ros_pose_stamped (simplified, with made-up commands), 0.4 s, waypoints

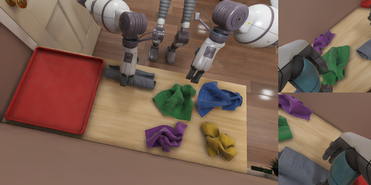R 682 -240 61, 0 -1 -100, 99 -13 0, 66, tips 21 15 153, 30 101 155, 6 101 155. L 649 38 134, 0 1 -100, -98 19 0, 38, tips 21 -29 153, 30 -87 155, 6 -87 155. Base. Camera 980 -177 765, -29 -1 -96, -14 99 3
right_pose: {position: {x: 0.6823, y: -0.2402, z: 0.0609}, orientation: {x: 0.752, y: 0.659, z: -0.004, w: 0.001}}
right_gripper: {position: 0.0659}
right_thumb: {thumb_x: 0.0212, thumb_y: 0.0149, thumb_z: 0.1534}
right_index: {index_x: 0.0300, index_y: 0.1011, index_z: 0.1547}
right_middle: {middle_x: 0.0059, middle_y: 0.1013, middle_z: 0.1547}
left_pose: {position: {x: 0.6493, y: 0.0383, z: 0.1339}, orientation: {x: -0.638, y: 0.770, z: 0.003, w: 0.001}}
left_gripper: {position: 0.0377}
left_thumb: {thumb_x: 0.0214, thumb_y: -0.0289, thumb_z: 0.1531}
left_index: {index_x: 0.0297, index_y: -0.0871, index_z: 0.1546}
left_middle: {middle_x: 0.0056, middle_y: -0.0870, middle_z: 0.1549}
base: {forward: 0.0000, left: 0.0000, turn_left: 0.000}

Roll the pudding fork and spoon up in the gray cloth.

right_pose: {position: {x: 0.6875, y: -0.2303, z: 0.0402}, orientation: {x: 0.748, y: 0.663, z: -0.002, w: 0.001}}
right_thumb: {thumb_x: 0.0212, thumb_y: 0.0150, thumb_z: 0.1534}
right_index: {index_x: 0.0300, index_y: 0.1008, index_z: 0.1547}
right_middle: {middle_x: 0.0059, middle_y: 0.1008, middle_z: 0.1547}
left_pose: {position: {x: 0.6493, y: 0.0385, z: 0.1342}, orientation: {x: -0.638, y: 0.770, z: 0.003, w: 0.001}}
left_thumb: {thumb_x: 0.0215, thumb_y: -0.0289, thumb_z: 0.1531}
left_index: {index_x: 0.0297, index_y: -0.0872, index_z: 0.1546}
left_middle: {middle_x: 0.0056, middle_y: -0.0871, middle_z: 0.1549}
